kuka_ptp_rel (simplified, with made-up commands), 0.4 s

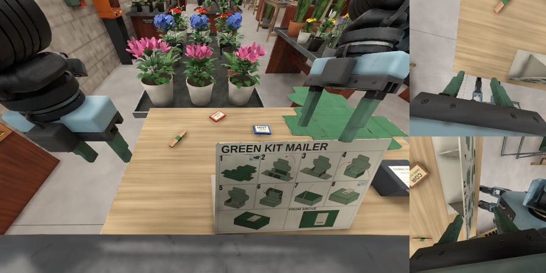R joints 132 51 -84 105 -45 111 -39, 374 -233 323, -46 14 -88, -87 -29 40, 70. L joints 127 49 -71 132 -65 105 -92, 331 190 287, 0 0 -100, 0 -100 0, 60. Torso joints 415. Base. Head 0 50. Camera 187 0 517, 64 0 -77, 0 -100 0

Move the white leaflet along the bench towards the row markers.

R: PTP_REL {A1 -0.84, A2 -0.63, A3 -2.87, A4 -8.80, A5 0.67, A6 -0.09, A7 6.95}
L: PTP_REL {A1 0.07, A2 0.06, A3 0.06, A4 0.08, A5 0.09, A6 0.01, A7 0.05}
